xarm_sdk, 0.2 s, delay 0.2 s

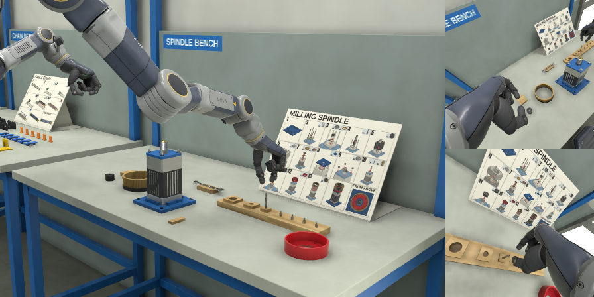R 643 -300 968, 0 0 -100, 97 -25 0, 7, tips 15 31 124, 15 63 125, 7 43 74, -10 40 65, -22 39 59. L 463 351 1152, -8 -33 -94, -97 25 -1, 8, tips 18 -30 106, 18 -64 108, 6 -44 74, -10 -40 66, -21 -39 59. Base. Camera -478 -1222 1382, 70 68 -22, 70 -71 1
right.set_servo_cartesian([642.7, -299.5, 967.6, 180.0, 0.1, 75.3])
right.set_gripper_position(63)
right.move_thumb(14.6, 31.0, 124.4)
right.move_index(15.3, 63.1, 125.2)
right.move_middle(6.6, 43.1, 73.8)
right.move_ring(-9.7, 39.9, 65.3)
right.move_little(-21.5, 38.8, 59.2)
left.set_servo_cartesian([463.1, 351.2, 1152.3, -179.6, -19.7, -104.8])
left.set_gripper_position(75)
left.move_thumb(17.6, -30.3, 106.4)
left.move_index(17.8, -64.1, 108.2)
left.move_middle(6.0, -43.6, 74.1)
left.move_ring(-9.9, -39.9, 66.0)
left.move_little(-21.0, -39.0, 59.4)
base.move(0.0, 0.0, 0.0)

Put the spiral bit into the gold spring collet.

right.set_servo_cartesian([643.5, -300.3, 954.6, 179.6, 0.2, 75.3])
right.set_gripper_position(70)
right.move_thumb(14.6, 30.6, 124.4)
right.move_index(15.2, 63.4, 125.3)
right.move_middle(6.5, 43.7, 74.4)
right.move_ring(-9.7, 40.0, 66.0)
right.move_little(-21.4, 39.2, 60.0)
left.set_servo_cartesian([462.5, 351.7, 1152.3, -179.6, -19.7, -104.8])
left.set_gripper_position(76)
left.move_thumb(17.7, -30.6, 106.8)
left.move_index(17.3, -64.2, 108.1)
left.move_middle(5.8, -43.9, 74.0)
left.move_ring(-10.2, -40.3, 65.4)
left.move_little(-21.2, -38.8, 59.4)
